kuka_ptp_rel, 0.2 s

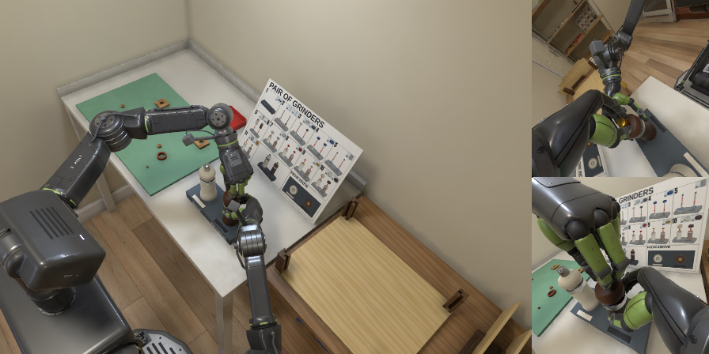R joints 53 20 -53 100 -130 54 -108, 519 93 109, -12 78 -61, 99 14 0, 41, tips 16 18 124, 24 74 125, 6 73 124, -10 43 56, -22 42 51. L joints 100 31 -88 70 128 -81 -62, 521 101 180, 1 1 -100, 20 98 1, 11, tips 20 -34 124, 23 -61 125, 6 -59 124, -10 -43 56, -22 -42 51. Torso joints 321. Base. Camera 82 -447 1113, 46 44 -78, 75 -65 7

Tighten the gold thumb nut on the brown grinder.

R: GRIP(26.0)
L: PTP_REL {A1 0.34, A2 0.53, A3 -0.43, A4 1.07, A5 -0.68, A6 1.53, A7 3.18}
L: GRIP(12.9)
L: SET_thumb({thumb_x 3.8, thumb_y 17.3, thumb_z 5.6})
L: SET_index({index_x 1.5, index_y -12.0, index_z 3.5})
L: SET_middle({middle_x 0.1, middle_y -8.4, middle_z 3.0})
